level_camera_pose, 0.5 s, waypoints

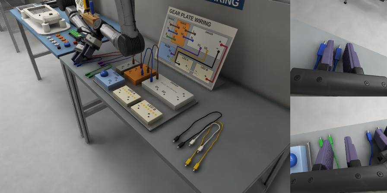R -343 602 1167, -54 72 -43, -62 0 78, 26. L -441 687 1246, -52 46 -72, -81 0 59, 22. Base. Camera 714, -1 62 79, 100 1 0
R414651542446572457438500578026 L390672562448546428419500559022 B500500500

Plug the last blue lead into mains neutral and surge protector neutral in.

L390672563448546428419500559000
